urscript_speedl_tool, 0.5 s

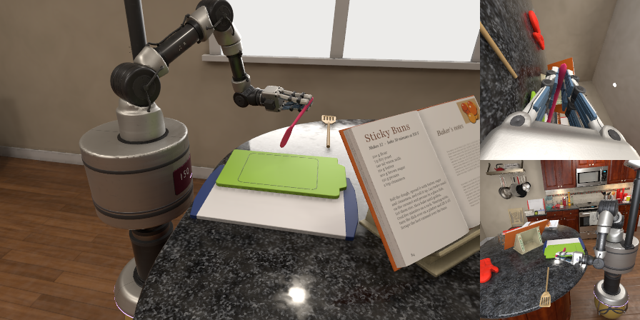R 225 359 1146, 82 -6 -57, -23 -94 -24, 14. Camera 503, -1 45 89, 100 1 0

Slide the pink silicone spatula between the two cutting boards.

speedl(in_tool([0.081, -0.093, -0.052, -0.26, 0.07, 0.13]), a=5)
rq_move(254)
